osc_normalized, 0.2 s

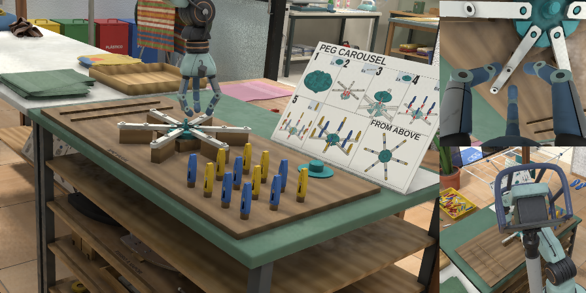R 575 -161 920, 4 -9 -100, -50 86 -10, 40, tips 0 -27 147, 23 14 147, -26 15 147. Base. Camera -285 -1265 1302, 61 72 -32, 78 -63 8

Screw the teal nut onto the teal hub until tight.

[0.103, 0.000, 0.210, 0.055, 0.025, 0.000, 0.33, 0.000, 0.000, 0.000, 0.000, 0.000, 0.000, 0.000, 0.000, 0.000, 0.000, 0.000, 0.000]
